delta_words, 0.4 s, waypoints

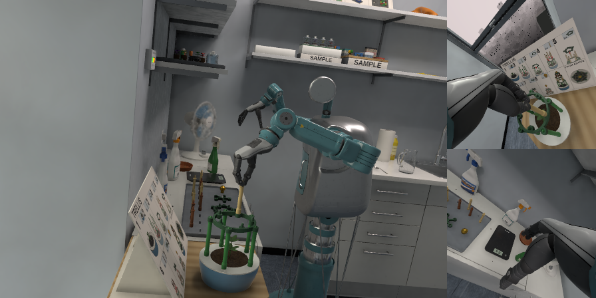R 181 260 1994, 0 100 0, -100 0 9, 96, tips 15 -12 123, 21 106 124, 4 106 125. L 94 311 1067, -4 100 -2, 84 4 54, 0, tips 16 -38 124, 22 -49 125, 4 -52 124. Base. Camera 607, 2 20 98, 99 -12 0

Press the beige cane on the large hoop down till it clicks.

R near 1 L up 1 near 1 tipaway 0t500496499i499502499m500501500 B500500500
